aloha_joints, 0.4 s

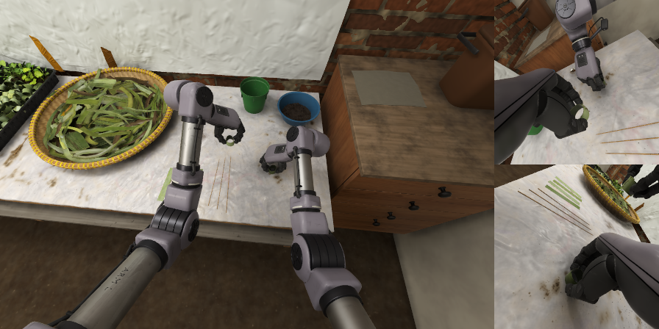R joints 46 -16 52 24 -88 -73, 612 -8 17, 0 0 -100, 9 100 0, 25, tips 15 26 124, 22 65 125, 5 66 125, -11 40 65, -27 38 59. L joints 45 -3 84 32 -107 -48, 616 150 161, 0 0 -100, -42 91 0, 23, tips 15 -27 124, 22 -65 125, 5 -65 125, -12 -41 59, -27 -38 54. Torso joints 335. Base. Head 11 60. Camera 225 13 711, 49 10 -87, 20 -98 0
[0.782, -0.054, 1.463, 0.561, -1.875, -0.829, 0.24, 0.015, -0.027, 0.124, 0.022, -0.065, 0.125, 0.005, -0.065, 0.125, -0.012, -0.041, 0.059, -0.027, -0.038, 0.054, 0.805, -0.287, 0.904, 0.422, -1.536, -1.266, 0.26, 0.015, 0.026, 0.124, 0.022, 0.065, 0.125, 0.005, 0.066, 0.125, -0.011, 0.040, 0.065, -0.027, 0.038, 0.059, 0.335, 0.000, 0.000, 0.000, 0.200, 1.051]

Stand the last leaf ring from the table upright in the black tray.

[0.782, -0.055, 1.463, 0.561, -1.875, -0.829, 0.09, 0.016, -0.032, 0.124, 0.022, -0.062, 0.124, 0.005, -0.063, 0.124, -0.011, -0.041, 0.059, -0.027, -0.038, 0.054, 0.782, -0.298, 1.055, 0.398, -1.624, -1.171, 0.10, 0.015, 0.029, 0.124, 0.022, 0.062, 0.125, 0.005, 0.065, 0.124, -0.011, 0.041, 0.062, -0.027, 0.039, 0.055, 0.335, 0.000, 0.000, 0.000, 0.199, 1.051]
